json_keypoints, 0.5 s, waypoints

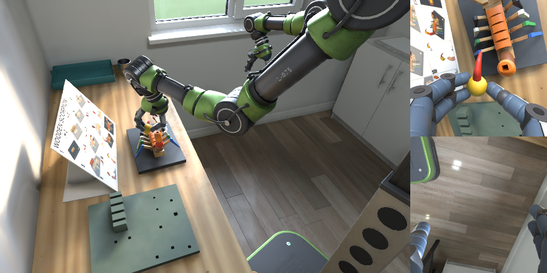R 646 -266 207, 0 0 -100, 100 0 0, 126, tips 0 -75 146, 12 74 147, -12 74 147. L 617 362 206, 26 19 -95, -62 -72 -31, 18, tips 0 17 144, 12 -19 146, -12 -17 146. Base. Camera -108 712 851, 57 -49 -66, -63 -77 3
{"right": {"points": [646.8, -265.6, 327.4, 573.4, -265.6, 207.6, 719.5, -265.6, 207.2], "thumb": [0.0, -74.9, 145.6], "index": [11.5, 73.6, 146.7], "middle": [-11.5, 73.6, 146.7]}, "left": {"points": [585.3, 340.0, 319.6, 605.2, 348.4, 200.0, 628.7, 376.1, 212.0], "thumb": [0.0, 17.5, 144.4], "index": [11.5, -18.7, 145.9], "middle": [-11.5, -17.0, 146.1]}, "base": [0.0, 0.0, 0.000]}

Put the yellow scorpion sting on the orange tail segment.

{"right": {"points": [647.0, -265.7, 327.2, 573.7, -265.7, 207.4, 719.8, -265.7, 207.1]}, "left": {"points": [619.4, 306.1, 324.6, 620.1, 310.2, 204.1, 626.9, 332.2, 207.1], "thumb": [0.0, -0.8, 137.1], "index": [11.5, -3.2, 140.0], "middle": [-11.5, -0.3, 139.4]}, "base": [-0.1, 0.0, 0.000]}
